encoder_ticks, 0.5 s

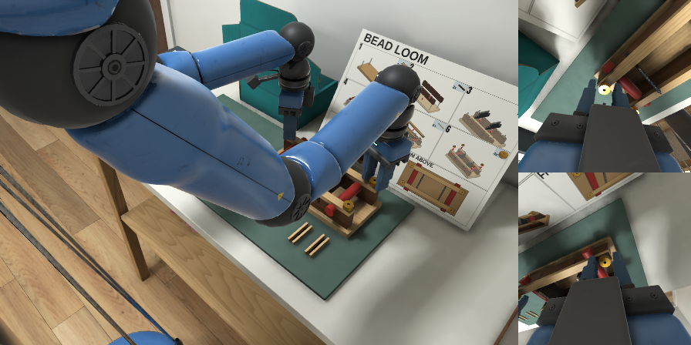R joints -1 29 70 0 -99 17, 606 -204 96, 0 -1 -100, -27 -96 1, 30. L joints -19 36 58 0 -94 -38, 610 32 97, 0 0 -100, -84 -54 0, 33. Torso joints 785. Base. Camera -16 -481 734, 51 51 -69, 70 -72 -1
2032,2373,2847,2044,926,2239,30,1829,2455,2708,2046,980,1615,33,785,0,0,2048

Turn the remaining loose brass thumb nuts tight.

2032,2373,2847,2044,925,2239,30,1828,2456,2706,2043,982,2325,33,785,0,0,2048
